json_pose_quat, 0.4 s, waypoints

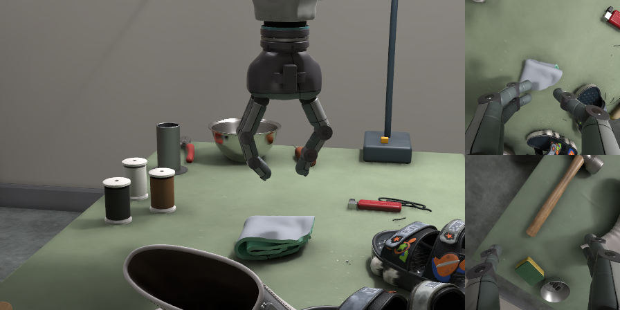R 677 35 144, 0 0 -100, 0 100 0, 126, tips 0 -75 146, 12 74 147, -12 74 147. L 347 641 117, 0 0 -100, 45 89 0, 33, tips 0 26 145, 12 -24 147, -12 -25 146. Camera 1051 92 367, -80 54 -26, 56 83 0
{"right": {"position": [0.677, 0.035, 0.144], "rotation": [0.001, 0.000, -1.000, 0.001], "gripper": 0.126, "thumb": [0.000, -0.075, 0.146], "index": [0.012, 0.074, 0.147], "middle": [-0.012, 0.074, 0.147]}, "left": {"position": [0.347, 0.641, 0.117], "rotation": [0.000, 0.230, 0.973, 0.000], "gripper": 0.033, "thumb": [0.000, 0.026, 0.145], "index": [0.012, -0.024, 0.147], "middle": [-0.012, -0.025, 0.146]}}

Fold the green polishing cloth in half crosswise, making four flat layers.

{"right": {"rotation": [0.001, -0.001, -1.000, 0.001]}, "left": {"position": [0.327, 0.643, 0.152], "gripper": 0.078, "thumb": [0.000, 0.049, 0.145], "index": [0.012, -0.048, 0.147], "middle": [-0.012, -0.048, 0.147]}}
